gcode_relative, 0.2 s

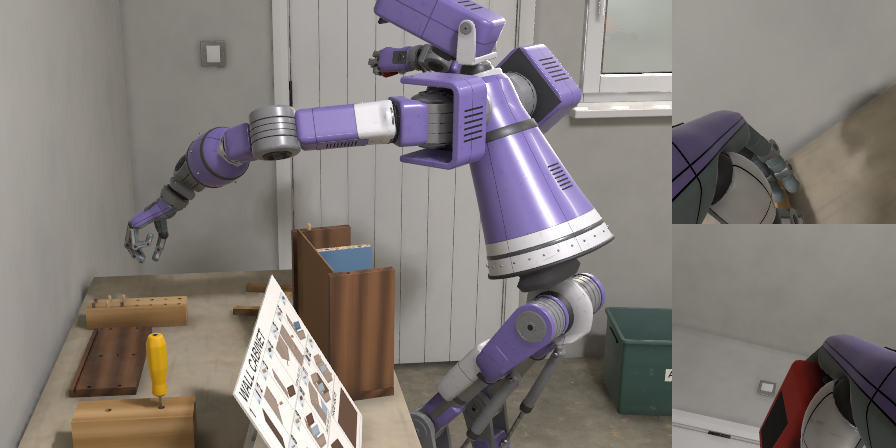R 557 -328 452, 67 -65 -35, 73 66 17, 33, tips -3 21 121, 21 65 124, 4 74 126, -16 67 122. L 613 477 128, 2 2 -100, -70 -71 -3, 14, tips 15 -32 124, 24 -61 125, 6 -61 125, -10 -40 66. Base. Camera -949 1690 791, 61 -73 -29, -77 -64 -1

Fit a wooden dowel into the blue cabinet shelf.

T1 G91 G1 X0.0 Y0.0 Z0.0 A0.0 B0.0 C0.0 S17.8
T2 G91 G1 X0.0 Y0.0 Z0.0 A0.0 B0.0 C0.0 S14.6
M100 (base) -1.8 19.1 0.1
